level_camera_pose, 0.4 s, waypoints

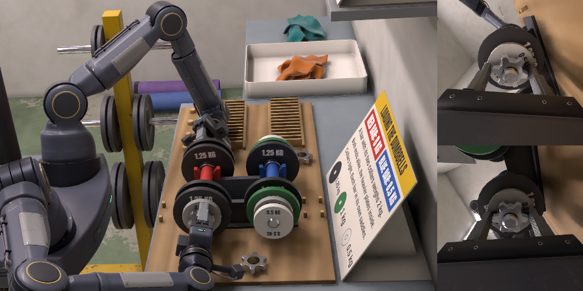R -105 920 1298, 5 -1 100, -22 97 2, 67. L -90 919 1596, -6 0 -100, 55 84 -3, 67. Base. Camera 1853, -4 49 87, 100 7 0
R474730575505499600478597502067 L478730649494500400555584497067 B500500500

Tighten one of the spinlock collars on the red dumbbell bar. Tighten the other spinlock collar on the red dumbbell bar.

R474730574505500600517599499067 L478730649494500400517598499067
